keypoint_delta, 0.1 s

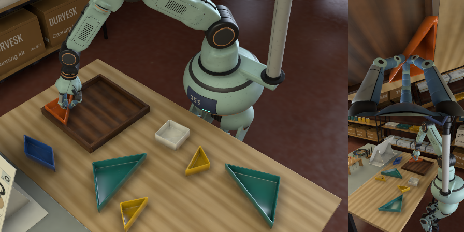R -414 1084 1176, -21 98 -2, -98 -21 -4, 0, tips 0 -10 146, 5 4 146, -5 4 146. Base. Camera 1130, 0 70 72, 100 -1 0

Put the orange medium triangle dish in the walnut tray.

R499503500525505501473493499t500523485i473483476m527483476
